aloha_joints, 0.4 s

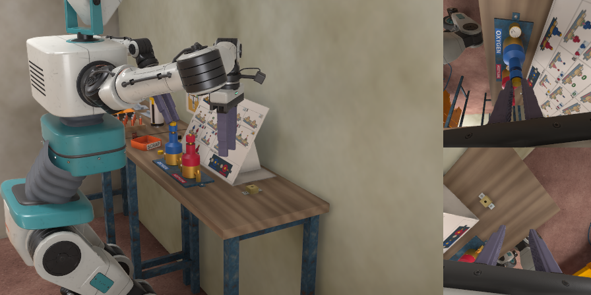R joints 135 69 -124 128 -73 88 105, 341 -292 164, 0 0 -100, -78 -63 0, 48. L joints 90 60 -85 137 93 -58 1, 347 66 157, 14 -57 -81, 97 24 0, 18. Torso joints 255. Base. Camera -354 -1477 629, 47 82 -32, 87 -50 0
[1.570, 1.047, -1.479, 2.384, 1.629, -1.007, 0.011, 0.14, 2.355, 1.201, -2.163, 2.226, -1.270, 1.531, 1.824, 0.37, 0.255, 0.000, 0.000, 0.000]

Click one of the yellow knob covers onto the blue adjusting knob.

[1.574, 1.047, -1.476, 2.382, 1.635, -1.010, 0.010, 0.26, 2.354, 1.201, -2.164, 2.226, -1.271, 1.530, 1.824, 0.37, 0.255, 0.000, 0.000, 0.000]
